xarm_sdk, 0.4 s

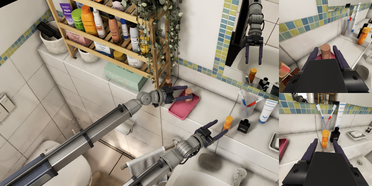R 839 -478 92, 88 -34 -32, -36 -93 0, 54. L 941 -258 92, 73 -61 -32, -64 -77 0, 52. Camera 153 -597 1393, 43 35 -83, 52 -85 -9
right.set_servo_cartesian([838.6, -477.8, 92.2, 179.9, -71.4, -21.1])
right.set_gripper_position(569)
left.set_servo_cartesian([941.3, -258.1, 91.9, -179.8, -71.3, -40.0])
left.set_gripper_position(547)

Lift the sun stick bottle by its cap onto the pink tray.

right.set_servo_cartesian([838.5, -477.7, 92.3, 179.9, -71.3, -21.1])
left.set_servo_cartesian([896.2, -220.6, 95.3, -179.0, -72.0, -40.7])
